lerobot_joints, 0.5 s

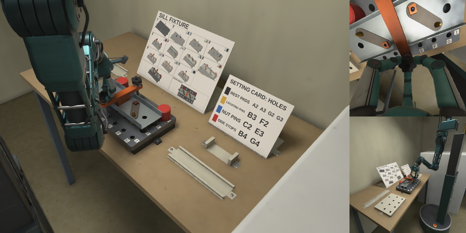R joints -65 2 124 -9 -87 -169, 245 306 148, 0 0 -100, -63 -78 0, 27, tips 0 -22 151, 18 10 152, -19 11 152. Torso joints 809. Base. Camera -11 -527 776, 42 63 -66, 84 -55 1
{"j1.pos": -64.6, "j2.pos": 2.0, "j3.pos": 123.9, "j4.pos": -8.9, "j5.pos": -86.8, "j6.pos": -169.2, "grip.pos": 18, "thumb_x.pos": 0.0, "thumb_y.pos": -22.1, "thumb_z.pos": 151.2, "index_x.pos": 18.1, "index_y.pos": 10.4, "index_z.pos": 152.0, "middle_x.pos": -19.1, "middle_y.pos": 11.0, "middle_z.pos": 151.7, "t1.pos": 808.6, "forward.pos": 0.0, "left.pos": 0.0, "turn_left.pos": 0.0}

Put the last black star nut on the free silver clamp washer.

{"j1.pos": -70.4, "j2.pos": 4.8, "j3.pos": 120.2, "j4.pos": -28.4, "j5.pos": -94.6, "j6.pos": -143.0, "grip.pos": 8, "thumb_x.pos": 0.0, "thumb_y.pos": -9.0, "thumb_z.pos": 145.5, "index_x.pos": -0.9, "index_y.pos": 0.4, "index_z.pos": 141.9, "middle_x.pos": 0.0, "middle_y.pos": 2.0, "middle_z.pos": 142.6, "t1.pos": 808.5, "forward.pos": -0.1, "left.pos": 0.0, "turn_left.pos": 0.0}
